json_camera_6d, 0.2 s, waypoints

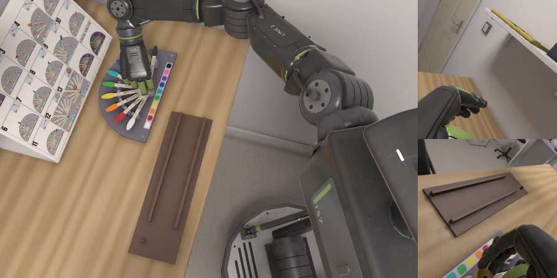R -168 -154 1111, 2 37 93, 15 92 -37, 21, tips 15 28 124, 23 64 125, 6 64 125, -10 40 65, -22 39 59. L -161 329 542, -80 -32 51, 50 -81 29, 96, tips 15 12 123, 21 -106 124, 4 -106 125, -13 -107 122, -28 -104 102. Base. Camera 1035, -1 -37 -93
{"right": {"position": [-0.168, -0.154, 1.111], "rotation": [0.988, -0.148, 0.040, 0.152, 0.916, -0.372], "gripper": 0.021, "thumb": [0.015, 0.028, 0.124], "index": [0.023, 0.064, 0.125], "middle": [0.006, 0.064, 0.125], "ring": [-0.010, 0.040, 0.065], "little": [-0.022, 0.039, 0.059]}, "left": {"position": [-0.161, 0.329, 0.542], "rotation": [-0.326, -0.486, -0.811, 0.505, -0.815, 0.285], "gripper": 0.096, "thumb": [0.015, 0.012, 0.123], "index": [0.021, -0.106, 0.124], "middle": [0.004, -0.106, 0.125], "ring": [-0.013, -0.107, 0.122], "little": [-0.028, -0.104, 0.102]}, "base": [0.000, 0.000, 0.000]}

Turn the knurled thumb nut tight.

{"right": {"position": [-0.167, -0.155, 1.111], "rotation": [0.973, 0.204, -0.104, -0.228, 0.906, -0.355], "gripper": 0.004, "thumb": [0.017, 0.048, 0.117], "index": [0.022, 0.056, 0.122], "middle": [0.006, 0.055, 0.121], "ring": [-0.010, 0.040, 0.062], "little": [-0.020, 0.040, 0.056]}, "left": {"position": [-0.160, 0.328, 0.542], "rotation": [-0.326, -0.486, -0.811, 0.505, -0.815, 0.285], "gripper": 0.096, "thumb": [0.015, 0.012, 0.123], "index": [0.021, -0.106, 0.124], "middle": [0.004, -0.106, 0.125], "ring": [-0.013, -0.107, 0.122], "little": [-0.028, -0.104, 0.102]}, "base": [0.000, 0.000, 0.000]}
